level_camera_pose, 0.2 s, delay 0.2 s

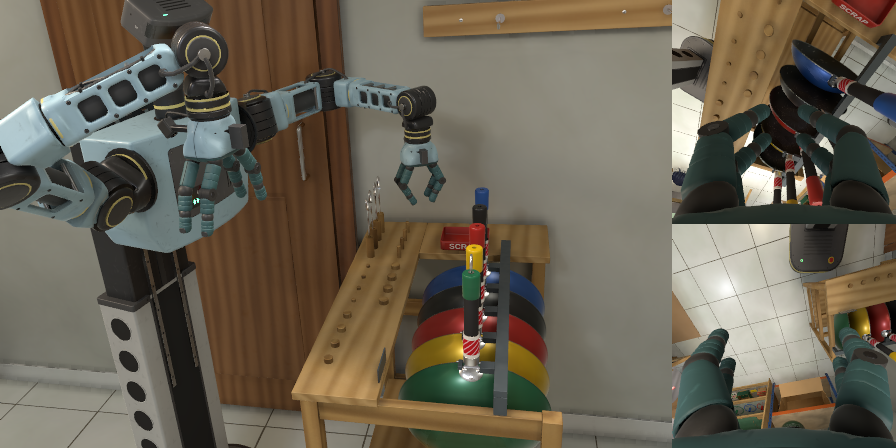R -189 353 889, 0 100 0, 46 0 89, 112, tips 19 -66 131, 19 66 131, -19 66 131, -19 -66 131. L 150 596 1477, 1 100 -1, 98 -1 19, 28, tips 18 22 131, 19 -22 131, -19 -22 131, -19 22 131. Base. Camera 847, -3 40 91, 100 8 0
R453588472500600500546500589112t500500500i500500500m500500500r500500500 L537649619501600499598499519028t500500500i500500500m500500500r500500500 B500500500

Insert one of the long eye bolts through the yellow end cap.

L518654650500600500600500492028
